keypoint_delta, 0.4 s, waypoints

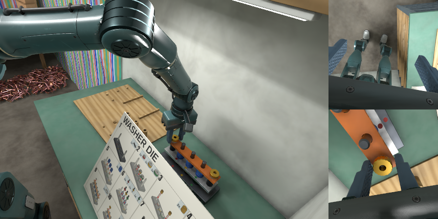R 104 521 502, 0 100 0, -92 0 -39, 37. L -683 199 700, 0 100 0, 94 0 33, 110. Base. Camera 637, 8 62 78, 99 -12 0

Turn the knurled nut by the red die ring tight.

R500500500483500497518500503 L500500500 B500500500
